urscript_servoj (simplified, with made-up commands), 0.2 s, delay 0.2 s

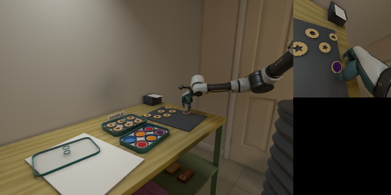R joints 0 51 80 17 -67 69, 384 -648 47, 0 0 -100, 39 -92 0, 39, tips 15 10 124, 15 84 125, 6 43 74, -10 40 66, -22 39 60. Torso joints 430. Base. Camera 480 440 411, 16 -95 -26, -99 -16 -3
servoj([-0.0049, 0.8896, 1.3976, 0.2936, -1.1608, 1.2017])
rq_move(151)
set_thumb([0.015, 0.010, 0.124])
set_index([0.015, 0.084, 0.125])
set_middle([0.006, 0.043, 0.074])
set_ring([-0.010, 0.040, 0.066])
set_little([-0.022, 0.039, 0.060])
set_torso([0.430])
set_base([0.000, 0.000, 0.0000])

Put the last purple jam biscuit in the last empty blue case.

servoj([0.0089, 0.8609, 1.3696, 0.2663, -1.1443, 1.1914])
set_index([0.015, 0.085, 0.125])
set_middle([0.006, 0.043, 0.073])
set_base([0.000, 0.000, -0.0003])
